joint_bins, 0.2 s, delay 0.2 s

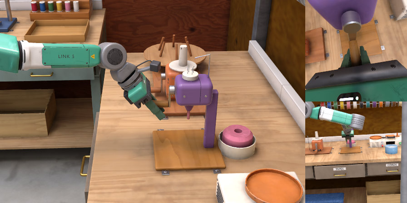R joints 93 74 -107 110 52 -46 -151, 482 -251 128, 60 0 -80, 0 -100 -1, 23. Torso joints 232. Base. Camera 412 -1275 718, 4 88 -47, 100 -5 0

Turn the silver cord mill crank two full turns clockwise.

127 135 136 137 134 119 134 46 128 128 128 128
